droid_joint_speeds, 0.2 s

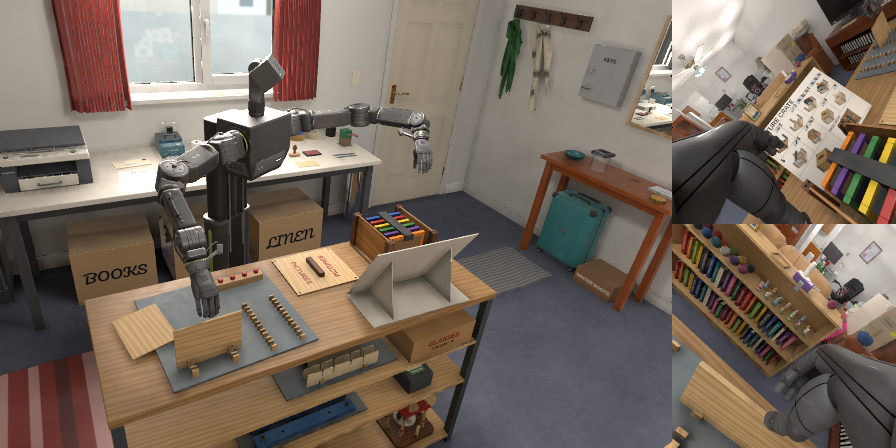R joints 103 84 -118 57 101 -41 -3, 460 -707 187, 0 1 -100, 89 -45 0, 19, tips 13 24 104, 18 55 105, 3 56 106, -10 56 102, -23 57 92. L joints 102 47 -95 58 131 -63 -51, 653 271 358, 12 -17 -98, -56 80 -21, 81, tips 13 10 103, 18 -89 104, 3 -90 105, -11 -90 102, -24 -88 86. Torso joints 827. Base. Camera 1233 -1490 1079, -41 78 -48, 86 50 9

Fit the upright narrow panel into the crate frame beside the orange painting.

[-0.10, -0.02, 0.01, -0.09, 0.15, 0.05, -0.13, 0.76, 0.000, 0.000, 0.000, 0.000, 0.000, 0.000, 0.000, 0.000, 0.000, 0.000, 0.000, 0.000, 0.000, 0.000, 0.000, 0.00, 0.01, 0.00, 0.01, 0.00, 0.00, 0.00, 0.00, 0.000, 0.000, 0.000, 0.000, 0.000, 0.000, 0.000, 0.000, 0.000, 0.000, 0.000, 0.000, 0.000, 0.000, 0.000, 0.000, 0.000, 0.000, 0.00]
